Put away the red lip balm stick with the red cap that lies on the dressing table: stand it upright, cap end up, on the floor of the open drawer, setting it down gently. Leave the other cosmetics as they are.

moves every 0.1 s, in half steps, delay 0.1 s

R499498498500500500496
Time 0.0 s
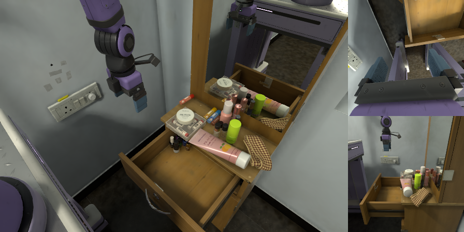C547 R459605367500600500572500431094e448455342

R505502506502500499500
R515508518503502497491
R532516536505504496500
R549526556505504493489
R561532571508506491500
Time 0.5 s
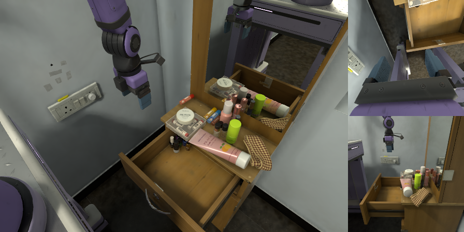C547 R468610376504600503570500429070e450459346

R565536579510506490490
R569536578510506490500
R568536579510506490490
R570536582510508490500
R570538582511508488494
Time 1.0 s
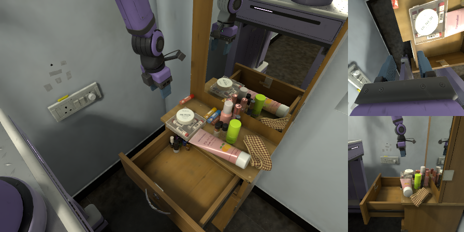C547 R485620396512599510566499425050e454474357

R564540574510506490500
R558546567508504494500
R547556554506502495500
R538562539
R526556528
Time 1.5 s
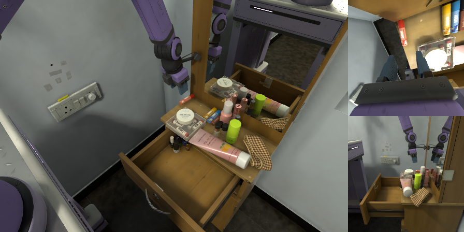C547 R500634412518597515564500423044e460493366

R516538516
R506520508
R501506504
hold
hold
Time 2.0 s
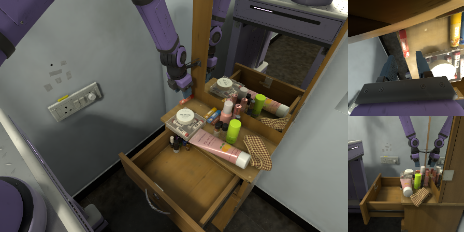C547 R502640415519597515564500423044e462499368

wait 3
R497496497
hold
R499496498
hold
hold
R500508500500502500500
R503520503
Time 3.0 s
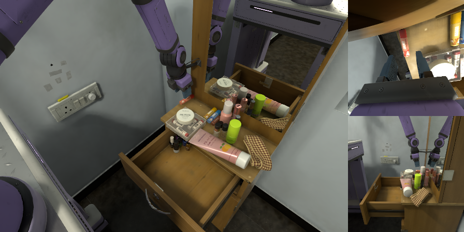C547 R502640415519597515563500423044e462499368

R505536506
R508546509
R506546508500502500500
R507536505
R504522502
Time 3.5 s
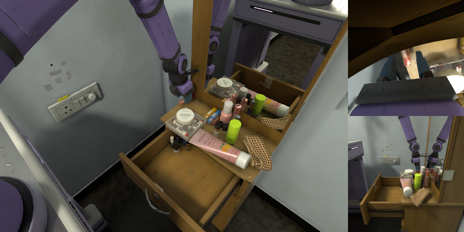C547 R503650417519597515562500422044e463510371

R503510500
R500502500
hold
R499498498500500500468
hold
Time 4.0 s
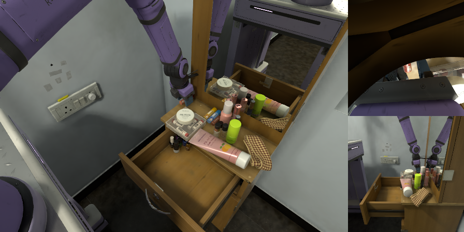C547 R504653417519597515562500422044e464512372

hold
hold
hold
hold
R496486495502502499493
R494474489502506499504
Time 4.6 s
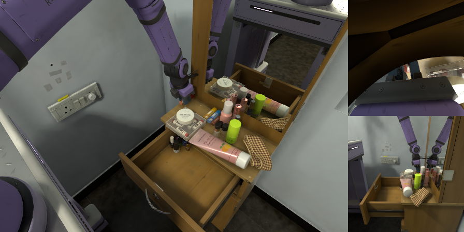C547 R504652417519597515562500421018e463511372

R492456478500512500500
R492446465500518500500
R491446455500526500500
R494454448500530500500
R497462443498534501500
